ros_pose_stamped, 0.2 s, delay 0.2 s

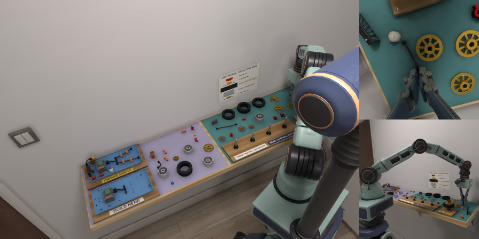R 336 -563 22, 0 1 -100, 38 92 1, 4. Base. Camera -114 589 1005, 57 -43 -70, -68 -72 -11
pose: {position: {x: 0.3364, y: -0.5635, z: 0.0218}, orientation: {x: -0.194, y: -0.981, z: -0.005, w: 0.003}}
gripper: {position: 0.0038}
base: {forward: 0.0000, left: 0.0000, turn_left: 0.000}

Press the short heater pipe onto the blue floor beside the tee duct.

pose: {position: {x: 0.3495, y: -0.5710, z: 0.0249}, orientation: {x: -0.194, y: -0.981, z: -0.005, w: 0.003}}
gripper: {position: 0.0000}
base: {forward: 0.0001, left: 0.0002, turn_left: 0.000}
